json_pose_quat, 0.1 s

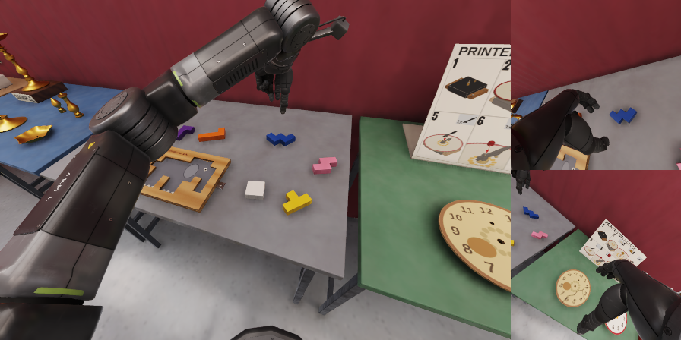R 367 -346 1093, 0 0 -100, 100 0 0, 96, tips 15 -12 123, 21 106 124, 4 106 125, -13 107 122, -28 104 102. L 684 123 941, 0 0 -100, -87 -49 0, 58, tips 15 -12 124, 24 -85 126, 6 -85 125, -10 -41 66, -21 -40 59. Base. Head 17 33. Camera 204 25 1199, 63 25 -73, 29 -95 -8
{"right": {"position": [0.367, -0.346, 1.093], "rotation": [0.002, -0.706, -0.708, 0.000], "gripper": 0.096, "thumb": [0.015, -0.012, 0.123], "index": [0.021, 0.106, 0.124], "middle": [0.004, 0.106, 0.125], "ring": [-0.013, 0.107, 0.122], "little": [-0.028, 0.104, 0.102]}, "left": {"position": [0.684, 0.123, 0.941], "rotation": [0.002, 0.863, -0.506, 0.000], "gripper": 0.058, "thumb": [0.015, -0.012, 0.124], "index": [0.024, -0.085, 0.126], "middle": [0.006, -0.085, 0.125], "ring": [-0.010, -0.041, 0.066], "little": [-0.021, -0.040, 0.059]}, "base": [0.000, 0.000, 0.000], "head": [0.302, 0.580]}

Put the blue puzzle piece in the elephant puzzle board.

{"right": {"position": [0.366, -0.346, 1.093]}, "left": {"position": [0.709, 0.138, 0.885], "rotation": [0.001, 0.901, -0.433, -0.001], "gripper": 0.064, "thumb": [0.015, -0.007, 0.124], "index": [0.024, -0.086, 0.126], "little": [-0.021, -0.039, 0.060]}}
